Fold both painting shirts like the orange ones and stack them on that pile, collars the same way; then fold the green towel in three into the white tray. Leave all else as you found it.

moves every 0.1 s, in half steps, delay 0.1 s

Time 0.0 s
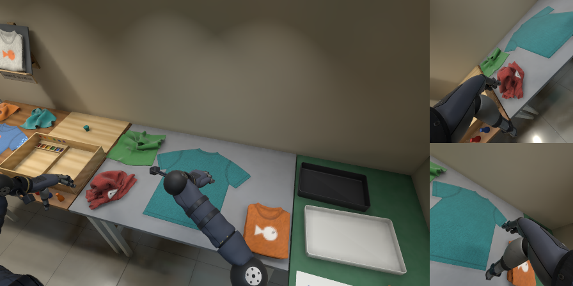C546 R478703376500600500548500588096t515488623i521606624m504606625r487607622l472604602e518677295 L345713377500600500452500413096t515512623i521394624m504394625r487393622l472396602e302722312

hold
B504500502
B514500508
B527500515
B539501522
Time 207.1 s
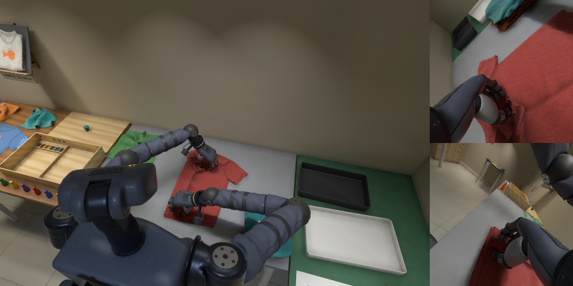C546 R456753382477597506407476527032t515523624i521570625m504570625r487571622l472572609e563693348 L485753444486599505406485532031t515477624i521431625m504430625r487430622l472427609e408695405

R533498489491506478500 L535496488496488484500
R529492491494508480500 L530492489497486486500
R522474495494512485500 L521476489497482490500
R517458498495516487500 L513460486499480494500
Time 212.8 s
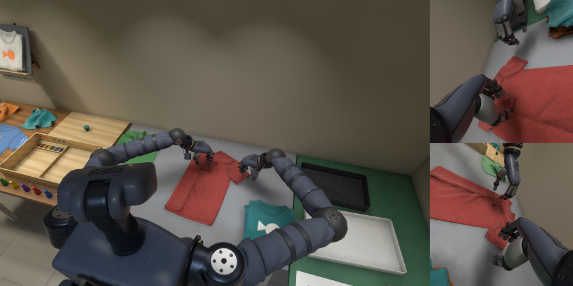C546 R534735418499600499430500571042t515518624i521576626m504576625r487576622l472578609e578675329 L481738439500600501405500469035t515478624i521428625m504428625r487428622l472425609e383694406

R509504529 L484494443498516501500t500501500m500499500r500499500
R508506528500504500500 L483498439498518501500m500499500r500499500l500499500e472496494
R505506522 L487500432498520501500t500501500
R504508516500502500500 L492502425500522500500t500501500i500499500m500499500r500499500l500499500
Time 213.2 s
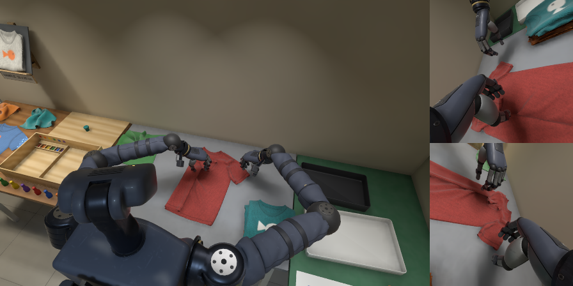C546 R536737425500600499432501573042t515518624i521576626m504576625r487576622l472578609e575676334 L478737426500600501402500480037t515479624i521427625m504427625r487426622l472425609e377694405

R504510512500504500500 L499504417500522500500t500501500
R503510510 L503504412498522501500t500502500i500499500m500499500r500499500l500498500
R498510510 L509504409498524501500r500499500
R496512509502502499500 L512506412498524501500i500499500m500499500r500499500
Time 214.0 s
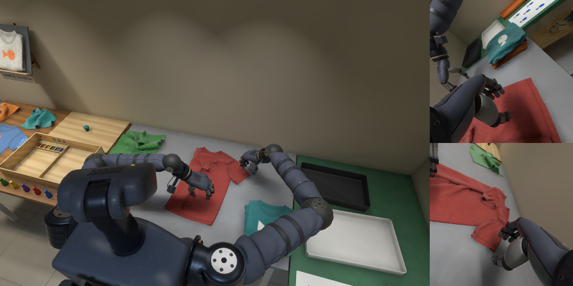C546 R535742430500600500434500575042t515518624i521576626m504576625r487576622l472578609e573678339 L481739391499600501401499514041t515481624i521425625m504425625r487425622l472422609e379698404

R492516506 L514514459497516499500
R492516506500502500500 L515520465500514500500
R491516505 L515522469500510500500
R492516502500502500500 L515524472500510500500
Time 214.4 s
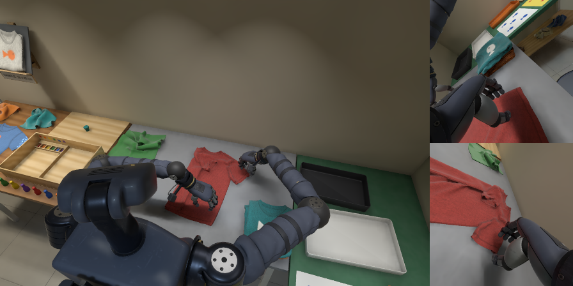C546 R534745431500600499435501576042t515518624i521576626m504576625r487576622l472578609e571680340 L484743381499600500404499527041t515481624i521425625m504425625r487424622l472422609e384700404

R493514504 L515524476500510500500
R493512504 L515524481500510500500
R492510502 L513522486500508500500
R494510501500502500500 L511518487500506500500
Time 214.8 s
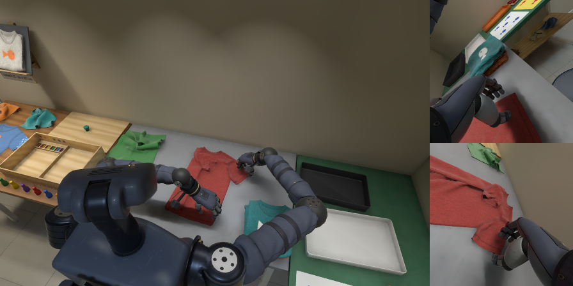C546 R532749432500600499436501577042t515518624i521576626m504576626r487576622l472578609e570682342 L488748376499600500406499534041t515481624i521425625m504425625r487424622l472422609e389704403

L505510493
hold
R500500500 L500500500
hold
R500502500 L500502500
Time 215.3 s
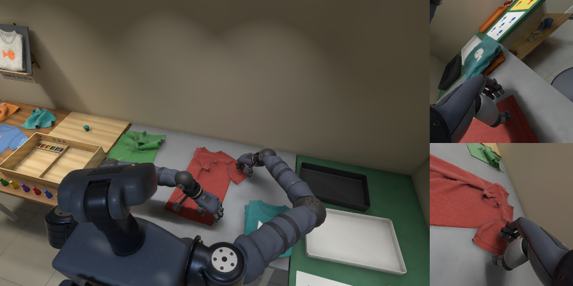C546 R531750432500600499437501577042t515518624i521576626m504576625r487576622l472578609e570682342 L489750374499600500407499536041t515481624i521425625m504425625r487424622l472422609e391705402

R497514499 L500512500
R496526500500498500500 L500524500
R496530502 L502530499
R496526502502498499500 L501528497
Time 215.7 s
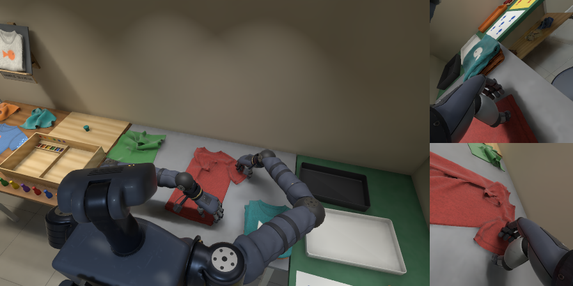C546 R531753432500600499436501577042t515518624i521576626m504576625r487576622l472578609e569684342 L489753374499600500407499536041t515481624i521425625m504425625r487424622l472422609e390706402

R497516499 L499516498
R500504500
L498506501t501500500
R500504500
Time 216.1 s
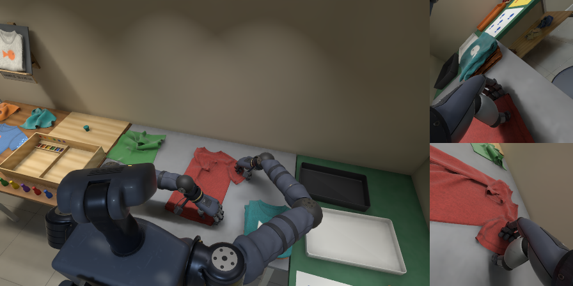C546 R530756433500600500435500576042t515518624i521575625m504576625r487576622l472578609e569686343 L489756374499600501407499536042t514482624i521425625m504425625r487424622l472422609e391708401

Rt500505500i500496500m500496500r500496500l500495500 Lt501496500i500504500m500504500r500504500l500505500
Ri500495500m500495500r500495500 Lt501496500i500505500m500505500r500505500
Rt500501500i500498500m500498500r500494500l500495500
Rt501507499i500496500m500498500r500494500l500495500 Li500501500m500501500r500505500l500505500
Rt501515497i500492499m500497499 Lt502488498i500504499m500502499r500505500
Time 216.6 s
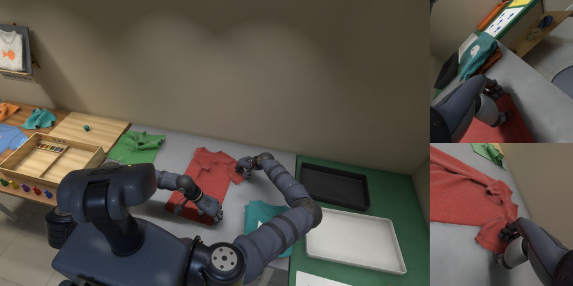C546 R530756433500600500435500576034t515522624i521572625m504572625r487571622l472573609e569686343 L489756374499600501407499536036t514480624i521429625m504429625r487429622l472427609e390708401

Rt502520495i500489498m500495499 Lt502481496i500508498m500504499l500504500
Rt501516496i500490498m500494499r500497500l500497500 Lt502480496i500509498m500505499
Rt501510497i500493498m500495499r500496500l500496500 Lt501486496i500508498m500505499r500503500l500503500
Rt500506499i500495499m500495500r500495500l500495500 L500502500t501491498i500506499m500505499r500504500l500504500
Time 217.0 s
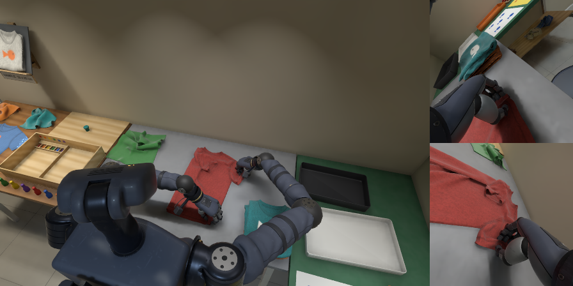C546 R530757433500600500435500576009t516540620i521562624m504567624r487567622l472569609e569686343 L489757374499600501407499536015t516464621i521436624m504433624r487434622l472432609e390708401

Ri500496499r500496500l500496500 Li500505500m500505500r500504500l500504500
Rt500503499i500496499m500497500r500497500l500497500 Lt501496499r500503500l501504500
Rt500505499i500495499m500497500r500497500l500497500 Lt501495499i500505499m500504500r500504500l500504500
Rt500505498i500494499m500497499r500497500l501497500 Lt501494498i499506498m500504499r500504500l500504500
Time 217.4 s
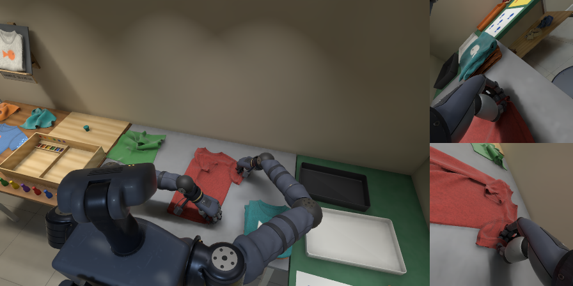C546 R530757433500600500435500576001t516544620i521559623m504562624r487561622l472563609e569686343 L489757374499600500407499536003t516458620i521441624m504438624r487438622l472436609e390708401

hold
Rt500506498i499493499m500497500r500498500l500498500 Lt501493498i500506499m500503500r500503500l500502500
Ri499493498
Rt501507498m500497500r500498500l500498500 Lt501492498i500507499l500502500
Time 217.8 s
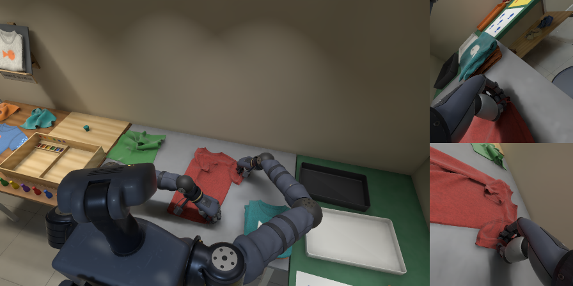C546 R530756433500600500435500576000t516544620i521558624m504560624r487558622l472560609e569686343 L489757374499600500407499536001t516458621i521442624m504442624r487443622l472440609e390708401

Rt501509497i500492497m501497499r500498500l500498500 Lt501491497i499508498m501504499r500502500l500503500
Rr500498500 L500502500500502500500t501490497r500502500
Rm500497499l500499500 Li500509497m500504499r500502500l500502500
Rr500499500l500499500 L500504500500500500500t501489496i500509497m500504499r500502500
Rm500496499 L500504500r500502500l500502500
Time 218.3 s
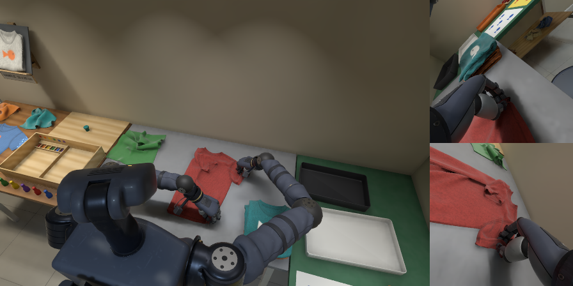C546 R530756433500600500435500576000t516544621i521558624m504559624r487556622l472558609e569686343 L489757374500600500407500537000t516458622i521442625m504443625r487445622l472444609e390708401

Rt501509496i499491497r500499500 Li499510497m500505499
Lt501488496
R498494501498498501500t501510496l500499500 L498500501m500505498r500501500
R496486502 L498498501499500498500t501487495i499510496r500502500l500501500
R496478505500496500500r500499500e500484504 L498496501t501487495i499511496m501505498l500502500
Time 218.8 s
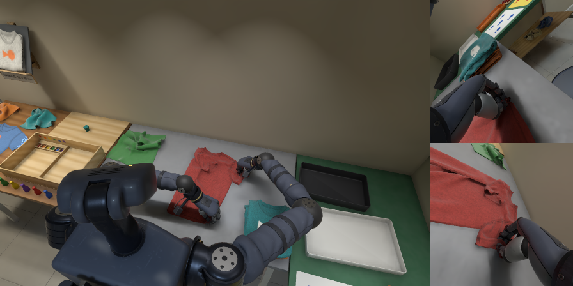C546 R530756432500600499435501576000t516544621i521558625m504557624r487555622l472557609e569686343 L489756374500600500407500537000t516458622i521443625m504444625r487447622l472446609e390708401

R493474504i500490497m500497499 L496492502499500498500
R488472504500496500500 L496490502499500498500
R488474504500496500500 L496490500499500498500i500512496m500505498
R487474505500494500500t501511496m500497499l500499500 L496490500498500496500
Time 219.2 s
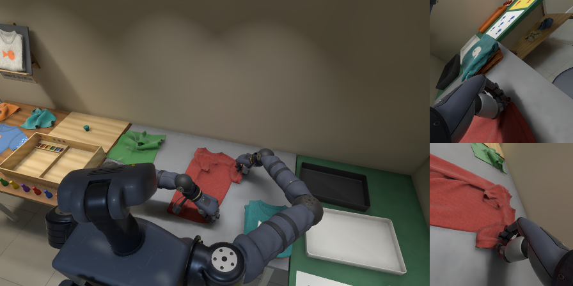C546 R529751433500600499433501574000t516544621i521558625m504557624r487554622l472556609e569683344 L489755374501600500407501537000t516458622i520443625m504444625r487449622l472447609e389708401

R482474505500492500500 L494488501497500495500r500501500
R479472507499492498500r500499500 L492488502499500494500t501486495m500506498
R475472509499490498500i499490497m500496499 L490488503499500494500
R471474509497488499500 L488490504496500493500t501485494i499512496l500501500
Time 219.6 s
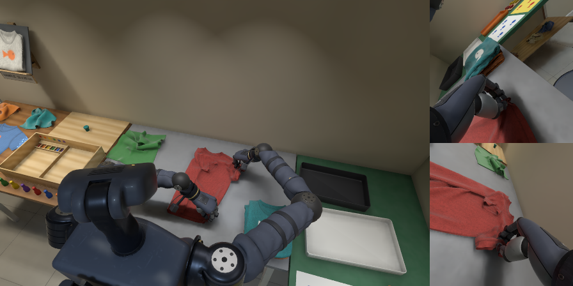C546 R525745434501600499429501571000t516545621i521558625m504557624r487554622l472555609e568681346 L488753374505600498407505537000t517458623i521443626m504445625r487449622l472447609e386707401

R467476511496488497500t501511495i499489496r500499500l500499500 L487490505495500491500r500501500
R464478512497488495500t501512495m501496498 L485490506495500491500i499513495m501506497
R460478514497486495500e474482532 L484490504497498490500t501485494l500501500
R456480514494484494500 L484490504497498490500
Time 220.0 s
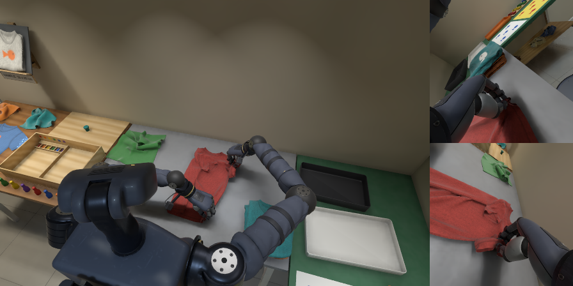C546 R518740437503600497423504564000t516544622i521557625m504556625r487552622l472555609e564679351 L485750375511599496408512537000t516458623i521443626m504446625r487450622l472448609e380708400

R452482516494484492500 L483492507495498491500
R450488517494482492500 L483494507494498489500
R450492517496482493500 L482496505496498488500
R449498515496482493500 L482500505496498488500
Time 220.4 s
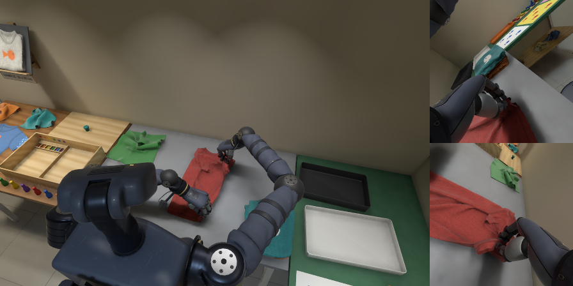C546 R508736440509599494416511553000t516544622i521557625m505556625r487552622l472554609e555676360 L482748376519598493408520535000t517458623i521443626m504446625r487451622l472449609e372708398

R451500515495482491500 L482502505494500489500
R452502516495482491500 L482502505493500488500
R454506515498482492500e444494536 L482502505495498487500
R456508514498482492500 L482502505496498488500
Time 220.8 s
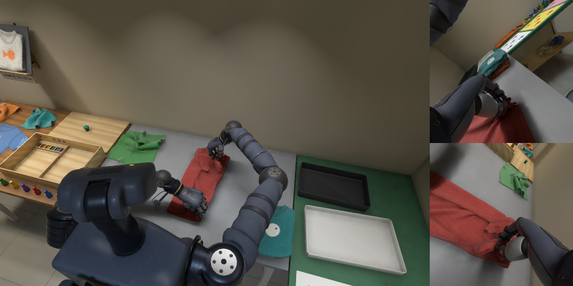C546 R498736443516598492410518540000t516544622i521557625m505556625r487552622l472554609e543676368 L478748377528596490410530533000t517458623i521443626m504446625r487451622l472449609e365709394

R459510513497484490500 L484504504496498488500e473498487
R460516510497486490500 L486508503496498488500e475500486
R464520510498486492500 L488510504497498490500e477508483
R471522509498486492500 L490508503495498491500
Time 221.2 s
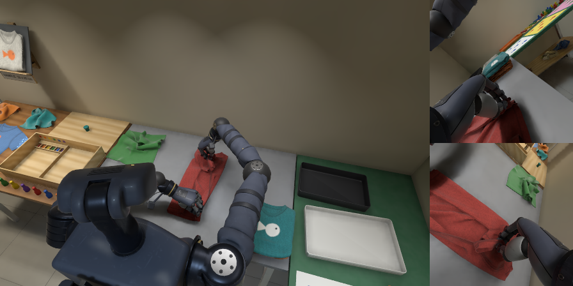C546 R488738446524597492407525529000t516544622i521557625m505556625r487552622l472554609e531676374 L475749378536592488413538531000t516458623i521443626m504446625r487451622l472449609e358710391

R477522508498488492500 L492508502496498493500
R480522506499490494500 L494508501498498492500
R485522506500490496500 L495508503498498492500
R488522504500492496500 L496510500497498495500
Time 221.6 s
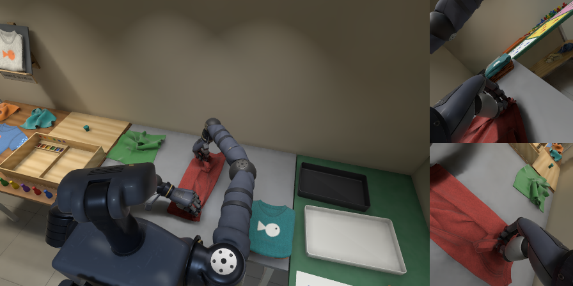C546 R483743448530595494407530519000t516544622i521557625m505556625r487552622l472554609e520678377 L473751379543589486415545528000t516458623i521443626m504446625r487451622l472449609e355712387

R490520503500494496500 L496510500498498496500
R492520502500494496500 L498508501500498496500
R496518500500494496500 L498506501500500496500
R497512499 L499504498498500496500
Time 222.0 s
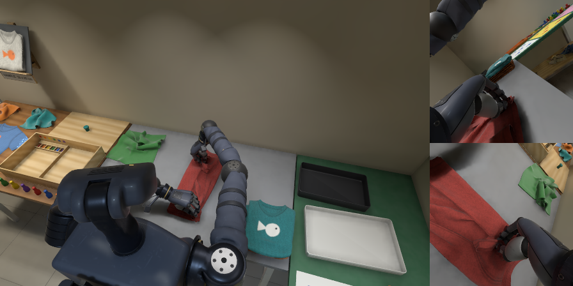C546 R481748449533594495407534514000t516544622i521557625m505556624r487552622l472554609e513681378 L473753379546588486417548527000t516458623i521443626m504446625r487451622l472449609e353714385

hold
hold
L500500500
hold
hold
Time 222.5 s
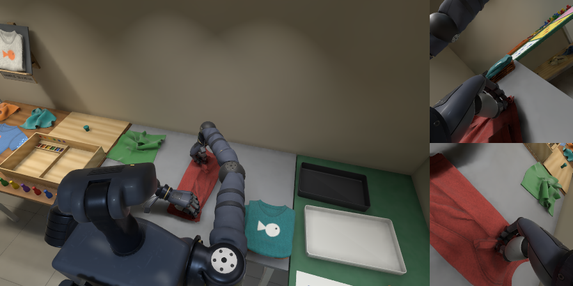C546 R481749448534594495407535513000t516544622i521557625m505556624r487552622l472554609e512682378 L472753379548587485417550526000t516458623i521443626m504446625r487451622l472449609e353715384

hold
Rt500507497i499493497m500499499r500502500l500502500 Lt500489495i500509496m500503498r500497500l500497501
Rt499495501i500502499m499506500r500509500l500509501 Lt499503499i500499498m500494499r500489500l499489501
Rt499482503i500510500m499512501r501511500l500513501 Lt499516502i500490500m500486500r500485500l500482500
Rt499479503i500512500m500512501r500514500l500514500 Lt499519502i500487500m500485500r500483500
Rr500510500l500510499 Lt499516502
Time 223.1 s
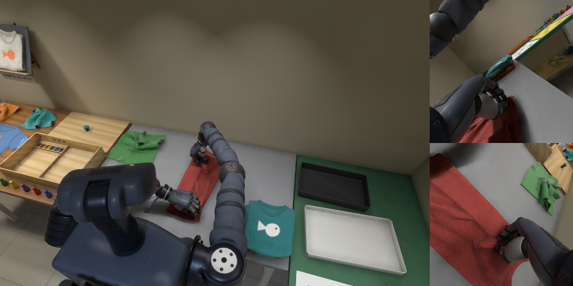C546 R481749448534594495407535513007t515539623i521560625m504562625r487560622l472562610e512682378 L472753379548587485417550526007t516462623i521440625m504440625r487441622l471439610e353715384

Rt500493500r500507500l501506499 Lt499507500m500496500l501495500
Rt500498500m500501500r500503500 Lt500502500i500499500
hold
Ll500499500
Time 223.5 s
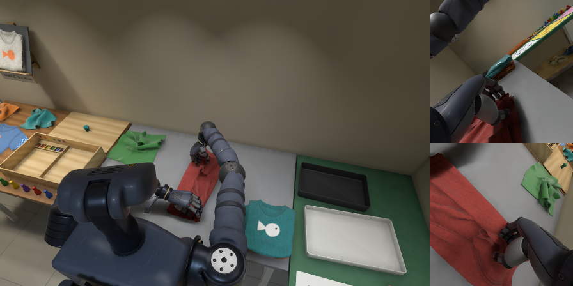C546 R481749448534594495407535513031t515523624i521570625m504570625r488570622l473573609e512682378 L472753379548587485417550526031t515476624i521430625m504430625r487430622l473428609e353715384

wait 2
R500500500499500503500 L500500500501500502500
R498500501500500504500 L498500501503500505500
R494500501502502508500 L496500500504500512500
R492500502502502512500 L492500502505498518500
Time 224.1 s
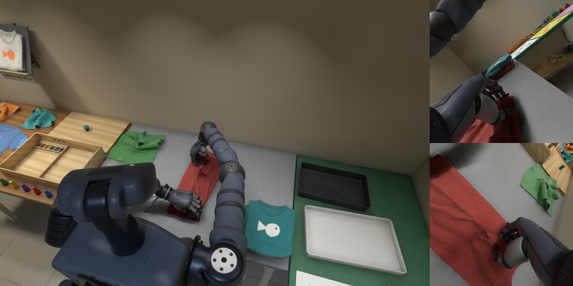C546 R480749449532595495406532513031t515523625i521570625m504570625r488570622l473573609e512682378 L472753379545588486416547527031t515476624i521430625m504430625r487430622l473428609e353714384

R489502501501502515500 L490500503506498520500
R487502500502504517500 L486500503507498521500
R482502500502504517500 L482498505508498523500
R474502502504506516500 L475498509508496523500e502472517
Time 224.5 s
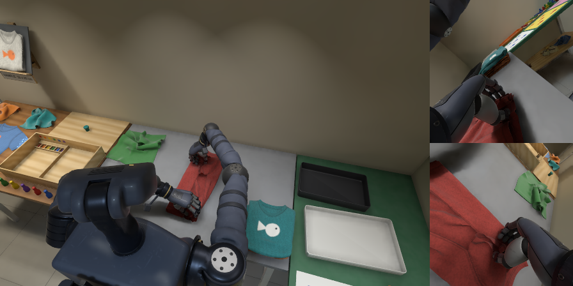C546 R477750449521598496403521516031t515523625i521570625m504570625r488570622l473573609e515684377 L469754380531595491409532527031t515476624i521430625m504430625r487430622l473428609e354709388

R467504502504508516500 L469498510508496523500
R463504499505508518500 L464498510506494524500
R465502498504508516500 L464498510505492522500
R479494495502512512500e528500492 L471492509505490518500
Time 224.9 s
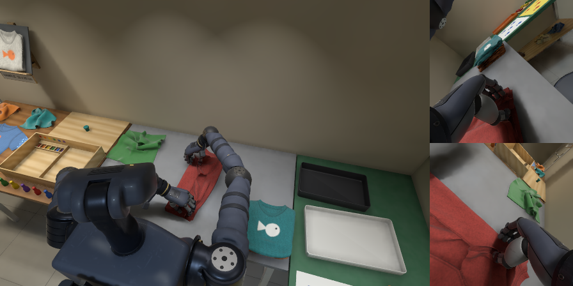C546 R469751449508600498403508521031t515523625i521570625m504570625r488570622l473573609e517687376 L461754382514599497404514524031t515476624i521430625m504430625r487430622l473428609e353704391

R491484491503516510500 L478484505503488514500
R496470488503518505500 L482470505502488512500
R500458487502518504500 L487458505503488510500
R500454487500516504500 L491454505502488508500
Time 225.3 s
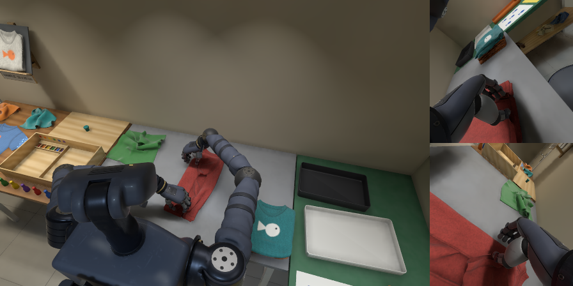C546 R466746447502600499406502533031t515523625i521570625m504570625r488570622l473573609e525686374 L456749384503600500401503516031t515476624i521430625m504430625r487430622l473428609e351700392

R499460489499512503500 L493460504501490506500
R499476494501506502500 L496476502
hold
hold
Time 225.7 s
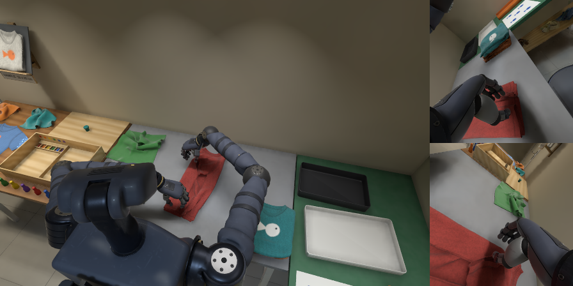C546 R466739445500600500408500540031t515523625i521570625m504570625r488570622l473573609e532681373 L454742384500600501401500510031t515476624i521430625m504430625r487430622l473428609e351696393

hold
R512494489498506501500 L490498503498494501500t500501500r500499500l500499500
R526488477498512501500t500499500i500501500m500501500r500501500e544482481 L481496508497488499500t500502500i500499500m500499500r500498500l500498500
R535486468499516503500e557478475 L478496509498484496500
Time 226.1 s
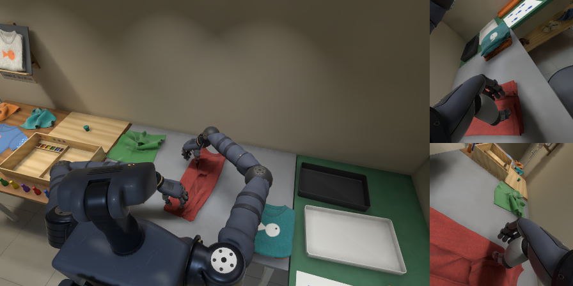C546 R468738444500600499410500543031t515523625i521570625m504570625r488571622l473573609e534681372 L453742385500600500400500507032t515477624i521430625m504430625r487429622l473427609e350696393

R537486462499518503500i500501500m500502500r500501500l500501500e562474467 L475496509498482496500t500502500i500498500m500498500r500498500l500498500
R537486458499520503500m500501500r500501500 L472496510496482497500
R537488454499522503500t500499500i500501500m500501500r500501500l500502500 L471498513496480497500t500502500i500497500m500497500r500498500l500498500
R535488450497524504500r500501500 L471498513496478497500m500498500
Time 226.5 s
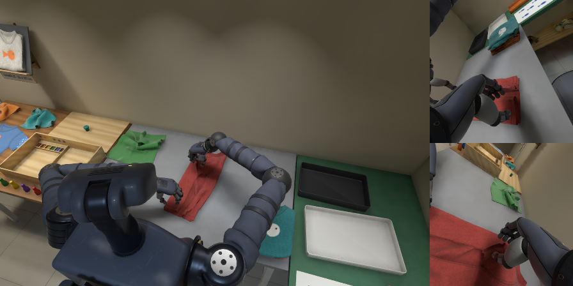C546 R476735435498600499417498556034t515523625i521571625m504572625r487572622l473574609e547675366 L447741387503600498400502493036t515479624i521428625m504428625r487427622l473425609e343694388

R531490447497526504500t500498500i500502500m500502500r500502500l500502500 L472498510496476497500t500503500i500497500m500497500r500497500l500497500
R522492443497526504500 L474498511495476496500
R514496441498528505500t500498500i500502500m500502500r500502500l500502500 L476498510495474496500t500503500i500497500m500497500r500497500l500497500
R506500434498532505500 L480500509495472496500
